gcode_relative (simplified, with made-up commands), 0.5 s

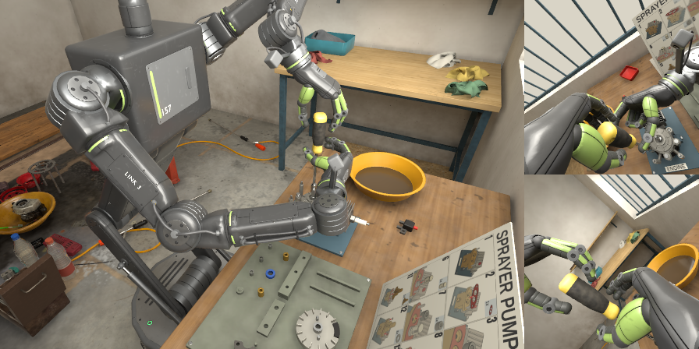R 448 79 1039, -80 59 0, 59 80 0, 48, tips 15 16 124, 24 79 125, 6 78 125, -10 41 66, -22 39 59. L 444 76 1103, 0 0 -100, -99 -16 0, 46, tips 14 -16 124, 21 -77 125, 4 -78 125, -12 -78 122, -28 -80 110. Base. Camera 645 -598 1476, -37 71 -60, 89 45 -2

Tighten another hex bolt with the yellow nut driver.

T1 G91 G1 X0.2 Y0.3 Z-0.4 A-0.1 B0.0 C-0.2 S36.5
T1 M100 (thumb) -0.3 5.8 0.1
T1 M100 (index) 0.0 -5.2 0.0
T1 M100 (middle) 0.0 -4.9 0.0
T2 G91 G1 X0.3 Y0.0 Z-0.3 A0.0 B0.0 C0.0 S35.3
T2 M100 (thumb) 0.8 -5.3 0.1
T2 M100 (index) -0.6 4.4 -0.2
T2 M100 (middle) 0.2 4.8 -0.2
T2 M100 (ring) 0.2 5.3 0.4
T2 M100 (little) 0.0 3.2 0.0
